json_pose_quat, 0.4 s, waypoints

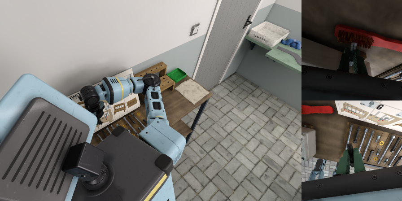R 400 -200 195, 0 0 -100, 31 -95 0, 10. L 455 35 52, -32 -5 -95, 11 -99 2, 10. Base. Camera -121 34 1002, 39 -52 -76, -75 -66 7
{"right": {"position": [0.400, -0.200, 0.195], "rotation": [0.002, -0.988, -0.157, 0.001], "gripper": 0.010}, "left": {"position": [0.455, 0.035, 0.052], "rotation": [0.018, 0.985, 0.055, -0.162], "gripper": 0.010}, "base": [0.000, 0.000, 0.000]}

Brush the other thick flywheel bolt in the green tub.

{"right": {"position": [0.400, -0.200, 0.196], "gripper": 0.000}, "left": {"position": [0.457, 0.028, 0.051], "rotation": [0.017, 0.985, 0.056, -0.163], "gripper": 0.000}}
